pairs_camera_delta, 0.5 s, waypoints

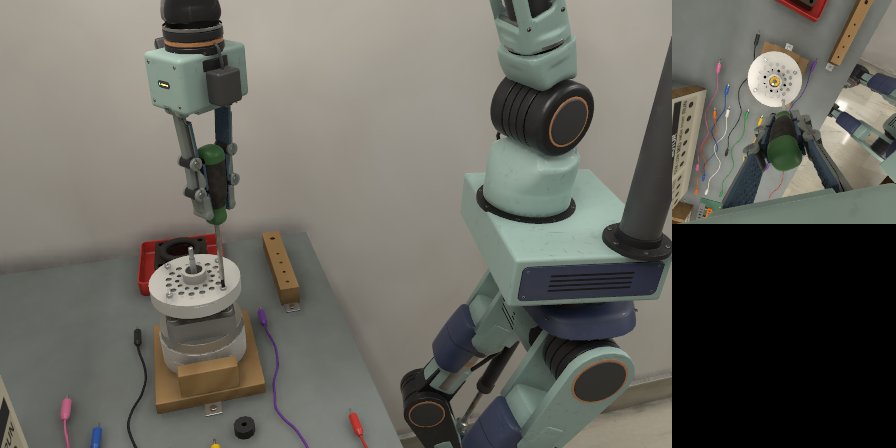R -151 -34 745, 1 87 50, 61 -40 69, 26. Base. Camera 642, 0 -86 -51

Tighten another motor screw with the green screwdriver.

position x=+0 y=+3 z=-1 rotation rx=+0.3 ry=+56.4 rz=+32.1 grip=-26 | base forward=+1 left=+0 turn_left=+0.0
